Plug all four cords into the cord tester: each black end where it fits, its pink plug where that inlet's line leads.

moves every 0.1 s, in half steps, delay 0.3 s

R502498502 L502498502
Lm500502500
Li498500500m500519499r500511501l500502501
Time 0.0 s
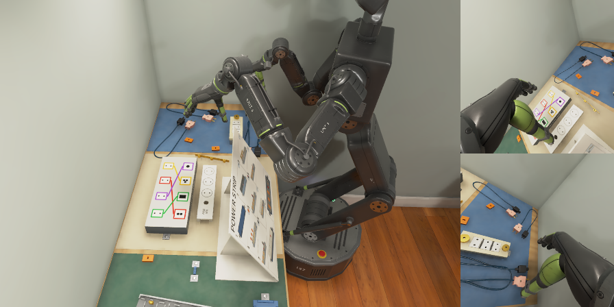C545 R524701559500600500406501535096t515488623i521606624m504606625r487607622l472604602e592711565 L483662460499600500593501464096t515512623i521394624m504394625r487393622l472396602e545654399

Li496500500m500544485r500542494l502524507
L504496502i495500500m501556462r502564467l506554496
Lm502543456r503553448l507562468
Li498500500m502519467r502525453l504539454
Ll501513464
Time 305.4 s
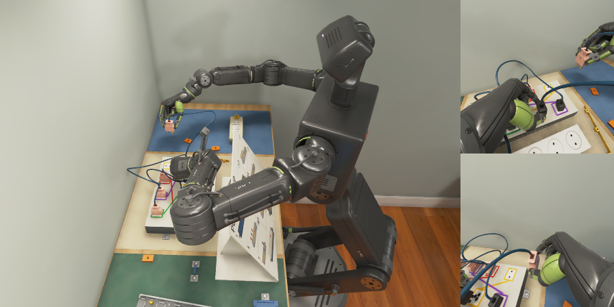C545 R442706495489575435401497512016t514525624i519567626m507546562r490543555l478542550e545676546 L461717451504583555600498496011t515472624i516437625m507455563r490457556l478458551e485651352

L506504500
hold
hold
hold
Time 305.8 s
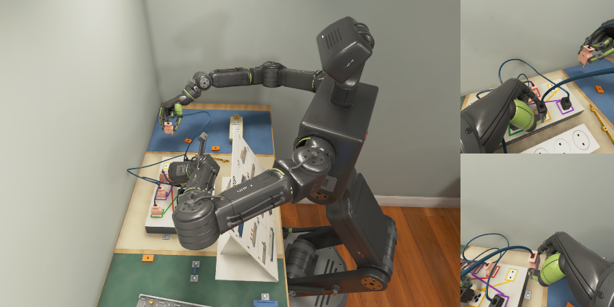C545 R442707494489575435401497512017t515525624i515568626m507545562r490543555l478542550e544677546 L460719449503584554600499495011t515472624i516437625m507455563r490457556l479458551e486652350

R504498502
R504498504
hold
hold
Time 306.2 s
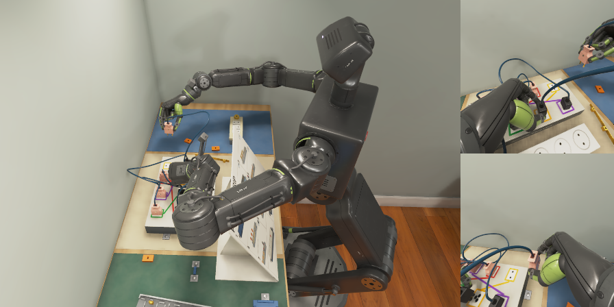C545 R442707494489575435401497512016t515525624i515568626m507545563r490543555l478542550e544677546 L460719448503584554600499496011t515472624i516437625m507455563r490457556l479458551e486652350

hold
L504508504502498498500
L502516506502496498500
L500518506504496498500
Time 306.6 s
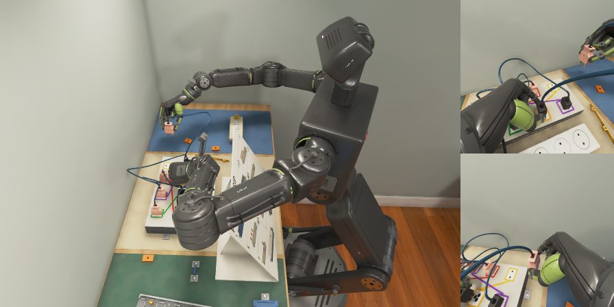C545 R442707494489575435401497512016t515525624i515568626m507545563r490543555l478542550e545677546 L460719448504584554600499496011t515472624i516437625m507455563r490457556l479458551e486652350

L500518504504496496500
Rt503519495
hold
L504502504502498500500
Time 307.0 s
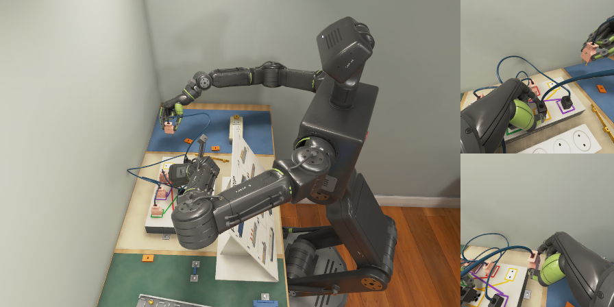C545 R442707494489575435401497512016t515525624i515568626m507545563r490543555l478542550e545677546 L459722449504584555600498497011t515472624i516437625m507455563r490457556l478458551e485654351

hold
hold
L504500502
hold
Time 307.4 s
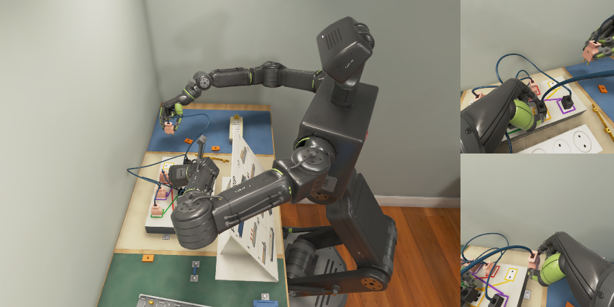C545 R442707494489575435401497512017t516524624i515567626m507545563r490543555l478542550e545677546 L459723449503583555600497498011t515472624i516437625m507455563r490457556l478459551e485654352

L504498502496500500500
L504496502492500502500
Rt501520495 L504496504492500502500
L502496502492500502500
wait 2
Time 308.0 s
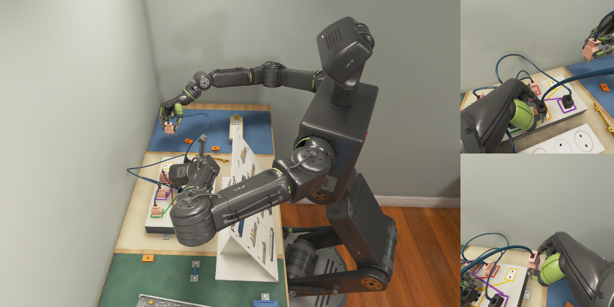C545 R442707494489575435401497512017t516524624i515567626m507545563r490543555l478542550e545677546 L459723449503586551600498498011t515472624i516437625m507455563r490457556l478459551e484654353

L502496500500500500500
hold
hold
L502498500
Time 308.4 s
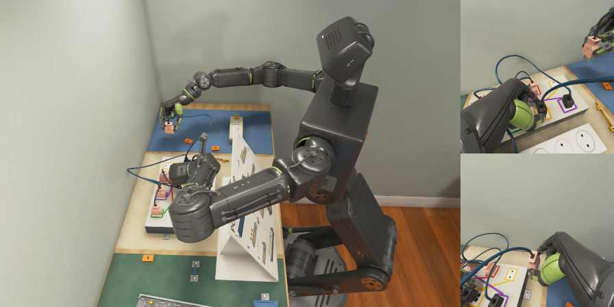C545 R442707494489575435401497512017t515524624i515567626m507545563r490543555l478542550e545677546 L459723449502587549600499498011t515472624i516437625m507455563r490457556l478459551e483653354

hold
hold
hold
L502498500498500502500
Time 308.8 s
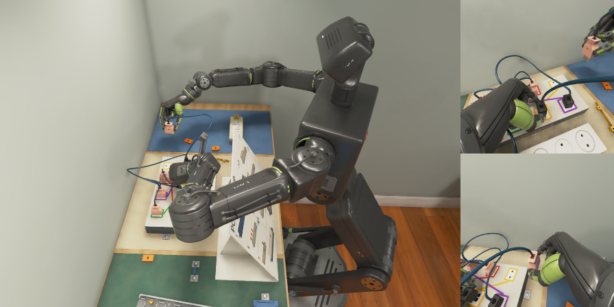C545 R442707494489575435401497512017t515524624i515567626m507545563r490543555l478542550e545677546 L459723449502587549600499498011t515472624i516437625m507455563r490457556l478459551e483653355

L502496500494500502500
L502496502490500503500
L502496502488502503500
L502496500488502503500e491484517
L502496500492500502500
hold
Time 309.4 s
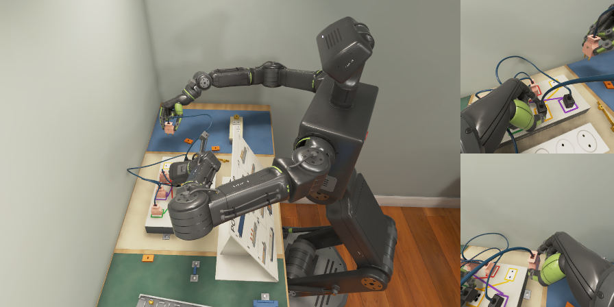C545 R442707494489575435401497512017t515524624i515567626m507545563r490543555l478542550e545677546 L459723449501589545600500498011t515472624i516437625m507455563r490457556l478458551e482652356

hold
L502496500
hold
hold
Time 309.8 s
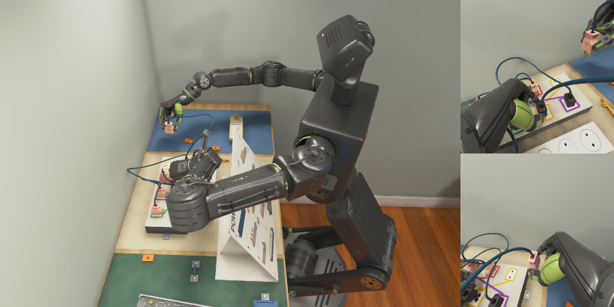C545 R442707494489575435401497512017t515524624i515567626m507545563r490543555l478542550e545676546 L459723449500592540600501498011t515472624i516437625m507455563r490457556l478459551e481650359

hold
L502498502
L502498504
hold
hold
